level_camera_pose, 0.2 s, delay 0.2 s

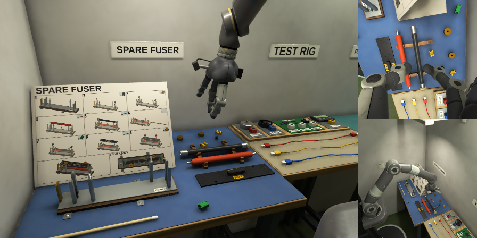R 125 254 687, -14 99 0, -7 -1 100, 23, tips 0 -24 176, 30 125 157, 0 22 178, -30 125 157. Camera 440, 1 39 92, 100 -3 0
R531563422486599500493499600023t500500500i500500500m500500500r500500500

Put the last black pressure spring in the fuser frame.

R539580439495600496429499570025t500499501
